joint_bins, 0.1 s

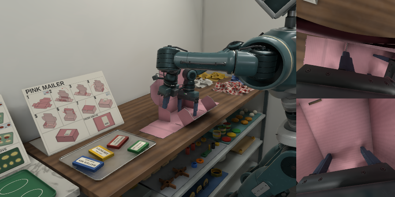R joints 83 15 -108 76 91 -64 -28, 497 -28 796, 0 10 -99, 100 -2 0, 90. L joints 93 28 -111 91 78 -64 67, 538 117 867, 27 0 -96, -1 -100 0, 0. Torso joints 377. Base. Camera -240 1124 1340, 63 -71 -32, -76 -65 -4

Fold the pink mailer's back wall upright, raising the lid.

128 128 128 128 128 128 128 209 128 128 128 128 128 128 128 2 128 128 128 128
